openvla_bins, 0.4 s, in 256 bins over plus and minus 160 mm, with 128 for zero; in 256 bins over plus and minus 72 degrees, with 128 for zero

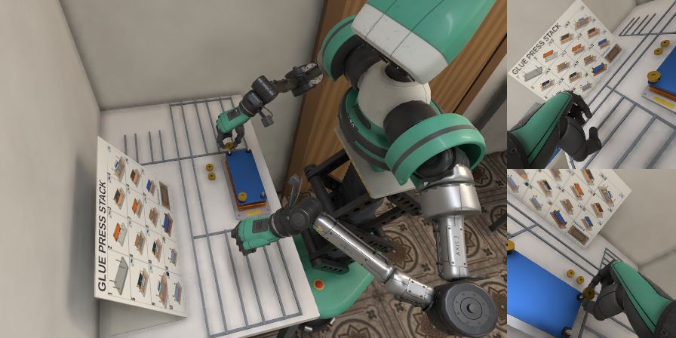R -77 -77 1129, -7 62 78, -97 16 -21, 10, tips 15 30 124, 15 65 125, 7 45 63, -10 42 56, -22 42 51. L -4 190 906, -6 61 79, 100 9 1, 9, tips 18 -30 107, 18 -64 108, 7 -43 74, -10 -40 66, -21 -39 60. Base. Camera 948, 6 -62 -78

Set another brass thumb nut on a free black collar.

128 130 131 128 128 128 0 128 128 128 128 128 128 128 128 128 128 128 128 128 128 128 128 128 128 128 128 128 23 128 128 128 128 128 128 128 128 128 128 128 128 128 128 128 128 128 128
